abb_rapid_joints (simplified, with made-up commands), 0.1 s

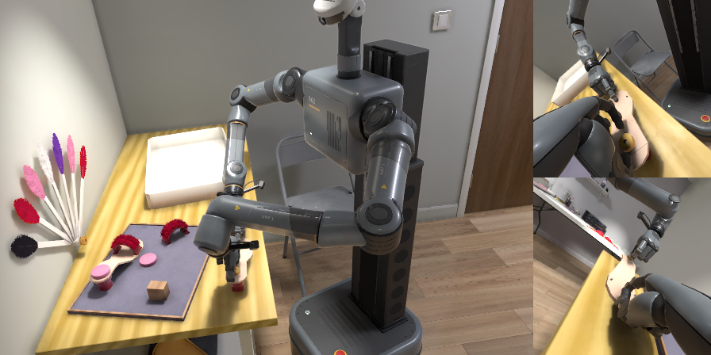R joints 30 70 -75 113 -57 0 110, 420 -57 -8, 18 31 -93, 48 80 36, 0, tips 35 77 94, 29 109 121, 6 40 65, -13 38 59. L joints 46 55 -48 99 104 -80 -69, 508 143 58, -1 2 -100, 40 92 2, 22, tips 17 -19 108, 26 -72 109, 6 -44 73, -13 -40 65. Torso joints 632. Base. Camera 746 965 815, -35 -80 -50, -90 44 -8
T_ROB_R: MoveAbsJ [29.5,69.7,-74.7,113.1,-56.7,0.3,109.7], v10, fine, tool0;
T_ROB_R: g_MoveTo 0.0;
T_ROB_R: Set_thumb [35.4,77.1,94.4];
T_ROB_R: Set_index [29.4,108.9,120.6];
T_ROB_R: Set_middle [5.6,40.3,64.6];
T_ROB_R: Set_ring [-13.0,37.6,59.4];
T_ROB_L: MoveAbsJ [46.3,55.2,-48.0,99.2,104.2,-79.7,-69.3], v10, fine, tool0;
T_ROB_L: g_MoveTo 22.4;
T_ROB_L: Set_thumb [17.1,-19.0,107.7];
T_ROB_L: Set_index [26.3,-72.3,108.9];
T_ROB_L: Set_middle [5.6,-43.6,73.0];
T_ROB_L: Set_ring [-13.1,-40.1,64.8];
Set_torso [632.1];
Set_base [0.0,0.0,0.0];

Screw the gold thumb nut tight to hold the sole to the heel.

T_ROB_R: MoveAbsJ [32.1,70.2,-77.4,113.0,-56.5,-0.5,110.6], v150, fine, tool0;
T_ROB_R: Set_thumb [35.9,77.1,94.4];
T_ROB_R: Set_index [29.4,104.0,122.2];
T_ROB_R: Set_middle [5.6,40.0,64.6];
T_ROB_R: Set_ring [-12.8,37.2,59.7];
T_ROB_L: MoveAbsJ [40.5,63.2,-47.5,109.9,96.8,-62.2,-45.0], v500, fine, tool0;
T_ROB_L: g_MoveTo 22.9;
T_ROB_L: Set_thumb [17.1,-18.7,107.7];
T_ROB_L: Set_index [26.5,-72.6,109.0];
T_ROB_L: Set_middle [5.6,-43.7,73.8];
T_ROB_L: Set_ring [-13.2,-40.1,66.6];
Set_torso [630.7];
